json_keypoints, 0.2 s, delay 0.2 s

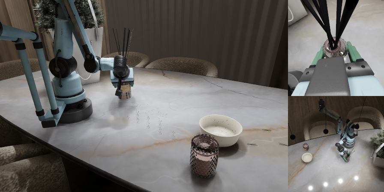R 225 111 835, 6 76 -64, 100 -9 0, 69. Camera 189 -744 1141, 14 90 -40, 98 -17 -4
{"arm": {"points": [217.6, 19.7, 912.4, 181.1, 115.2, 835.4, 269.5, 107.7, 835.3]}}

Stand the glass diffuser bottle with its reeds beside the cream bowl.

{"arm": {"points": [217.6, 19.7, 923.7, 190.5, 114.3, 846.7, 260.1, 108.4, 846.6]}}
